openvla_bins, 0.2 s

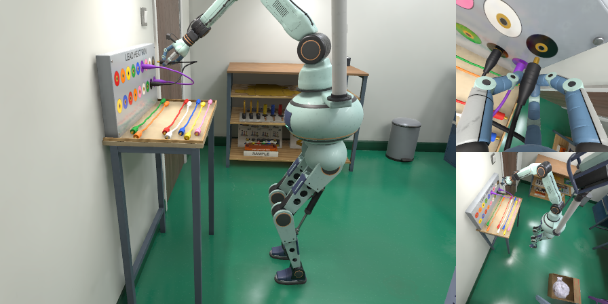R -312 -448 1750, -73 59 34, 5 -45 89, 11, tips 0 -22 146, 11 8 143, 0 5 144. Base. Camera 1245, 1 -93 -36

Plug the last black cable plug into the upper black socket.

123 127 127 129 128 130 0 128 128 128 128 128 128 128 128 128 128 128 128
